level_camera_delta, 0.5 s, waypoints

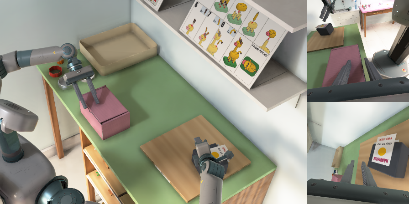R 236 1334 1111, -7 46 88, 31 85 -42, 27. L -231 1369 1360, 42 62 -67, -85 0 -53, 50. Base. Camera 1497, 3 70 71, 100 -4 0

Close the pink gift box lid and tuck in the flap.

R618509456528494527503 L498498503501500501489 B500500500
